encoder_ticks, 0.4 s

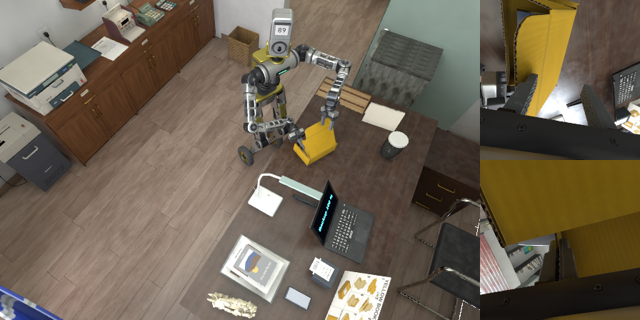R joints 43 28 -88 101 -37 -83 103, 518 -102 874, 98 -13 -15, 14 99 6, 2. L joints 94 24 -89 88 83 -75 -30, 536 37 1018, 30 -20 -93, 95 -6 32, 62. Torso joints 419. Base. Camera 1159 -1085 2540, -42 29 -86, 58 82 0
2539,2366,1047,3197,1625,1105,3222,2,3122,2325,1039,3047,2990,1193,1701,62,419,0,0,2048

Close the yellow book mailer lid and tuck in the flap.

2539,2366,1049,3196,1644,1113,3213,0,3081,2354,1017,3126,2940,1223,1759,63,419,0,0,2048
